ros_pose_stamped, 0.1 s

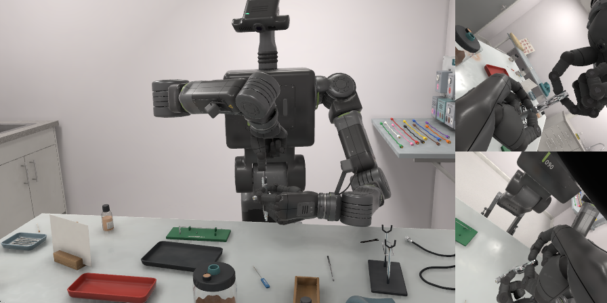R 439 -33 221, -5 6 -100, -98 17 6, 1, tips 18 34 107, 20 56 108, 7 45 63, -10 43 56, -22 42 51. L 436 -43 173, -67 -73 11, -74 67 1, 0, tips 18 -35 106, 19 -55 108, 7 -45 63, -10 -43 56, -22 -42 51. Base. Camera 1378 -68 502, -97 -5 -24, -4 100 -4
right_pose: {position: {x: 0.4386, y: -0.0332, z: 0.2207}, orientation: {x: 0.643, y: -0.765, z: -0.040, w: 0.002}}
right_gripper: {position: 0.0011}
right_thumb: {thumb_x: 0.0180, thumb_y: 0.0344, thumb_z: 0.1065}
right_index: {index_x: 0.0203, index_y: 0.0558, index_z: 0.1080}
right_middle: {middle_x: 0.0068, middle_y: 0.0451, middle_z: 0.0627}
right_ring: {ring_x: -0.0100, ring_y: 0.0434, ring_z: 0.0556}
right_little: {little_x: -0.0218, little_y: 0.0417, little_z: 0.0506}
left_pose: {position: {x: 0.4359, y: -0.0432, z: 0.1728}, orientation: {x: 0.274, y: -0.609, z: 0.296, w: 0.683}}
left_gripper: {position: 0.0000}
left_thumb: {thumb_x: 0.0182, thumb_y: -0.0351, thumb_z: 0.1057}
left_index: {index_x: 0.0190, index_y: -0.0546, index_z: 0.1076}
left_middle: {middle_x: 0.0066, middle_y: -0.0453, middle_z: 0.0629}
left_ring: {ring_x: -0.0100, ring_y: -0.0427, ring_z: 0.0559}
left_little: {little_x: -0.0220, little_y: -0.0416, little_z: 0.0505}
base: {forward: 0.0000, left: 0.0000, turn_left: 0.000}

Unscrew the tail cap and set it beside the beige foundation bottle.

right_pose: {position: {x: 0.4387, y: -0.0334, z: 0.2197}, orientation: {x: 0.716, y: -0.697, z: -0.032, w: 0.002}}
right_gripper: {position: 0.0000}
right_thumb: {thumb_x: 0.0190, thumb_y: 0.0442, thumb_z: 0.1015}
right_index: {index_x: 0.0207, index_y: 0.0470, index_z: 0.1028}
right_middle: {middle_x: 0.0068, middle_y: 0.0443, middle_z: 0.0632}
right_ring: {ring_x: -0.0101, ring_y: 0.0437, ring_z: 0.0554}
right_little: {little_x: -0.0214, little_y: 0.0417, little_z: 0.0505}
left_pose: {position: {x: 0.4359, y: -0.0436, z: 0.1723}, orientation: {x: 0.275, y: -0.609, z: 0.295, w: 0.683}}
left_thumb: {thumb_x: 0.0207, thumb_y: -0.0542, thumb_z: 0.0957}
left_index: {index_x: 0.0240, index_y: -0.0337, index_z: 0.0887}
left_middle: {middle_x: 0.0066, middle_y: -0.0454, middle_z: 0.0630}
left_ring: {ring_x: -0.0105, ring_y: -0.0422, ring_z: 0.0565}
left_little: {little_x: -0.0215, little_y: -0.0416, little_z: 0.0509}
